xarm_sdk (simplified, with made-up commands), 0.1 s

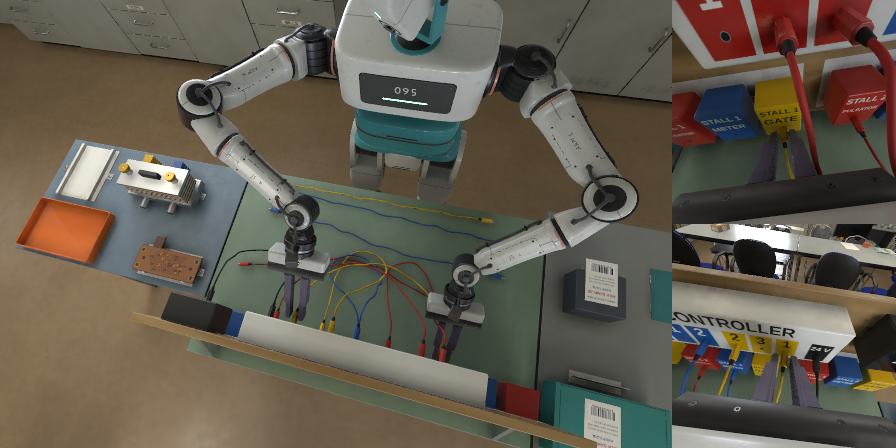R 635 -152 225, 71 1 -70, 1 -100 0, 21. L 634 210 65, 71 0 -71, 0 -100 0, 21. Base. Camera 697 63 1096, -32 -19 -93, -25 96 -11
right.set_servo_cartesian([635.2, -152.2, 224.6, -179.7, -45.5, 0.1])
right.set_gripper_position(137)
left.set_servo_cartesian([633.8, 210.4, 64.8, 179.8, -45.0, 0.3])
left.set_gripper_position(137)
base.move(0.0, 0.0, 0.0)

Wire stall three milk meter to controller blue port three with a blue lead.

right.set_servo_cartesian([622.7, -152.6, 232.6, -179.7, -45.4, 0.1])
left.set_servo_cartesian([625.7, 210.2, 70.8, 179.9, -44.9, 0.2])
